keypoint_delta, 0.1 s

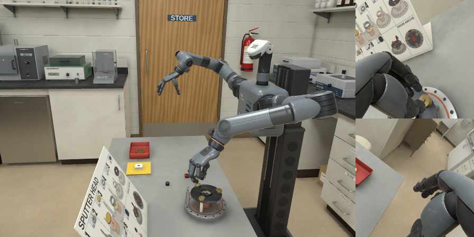R -47 391 1617, -1 100 1, -99 0 -10, 96, tips 17 -13 122, 29 106 123, 6 107 125, -18 107 121. L 92 568 932, -2 100 0, 87 1 50, 14, tips 17 -32 123, 25 -62 125, 6 -62 124, -13 -40 67. Base. Camera 681, 1 33 95, 100 -2 0

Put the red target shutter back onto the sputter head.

R501500501 L496485513511500523490501479t500511500i501489500m500490500r500500500
